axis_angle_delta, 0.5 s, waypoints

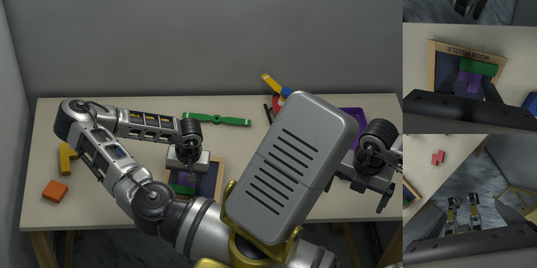R 313 -137 299, 0 0 -100, 0 -100 0, 110. L 341 284 42, 0 0 -100, -31 95 0, 55. Base. Camera -560 -125 1448, 59 25 -77, 44 -90 5

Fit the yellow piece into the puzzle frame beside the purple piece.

left position: 0.0 0.1 1.4; rotation: 0.05 -0.99 0.09 0.1; gripper: 5.9
base: 0.0 0.0 0.0
